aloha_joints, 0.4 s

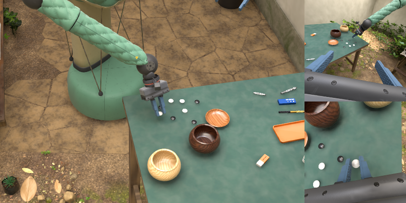R joints -51 126 26 108 62 -42 -98, 822 -485 49, 53 -16 -83, -29 -96 0, 21. L joints 47 34 -28 113 -82 68 -30, 740 66 269, 11 -94 -34, -99 -11 -4, 110. Torso joints 551. Camera 1616 -1512 1499, -43 53 -73, 75 66 4
[0.818, 0.601, -0.480, 1.973, -1.425, 1.185, -0.529, 1.00, -0.886, 2.196, 0.455, 1.885, 1.086, -0.738, -1.707, 0.19, 0.551]

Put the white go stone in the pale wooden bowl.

[0.818, 0.600, -0.481, 1.972, -1.425, 1.185, -0.529, 1.00, -0.864, 2.211, 0.463, 1.719, 1.307, -0.694, -1.964, 0.16, 0.551]
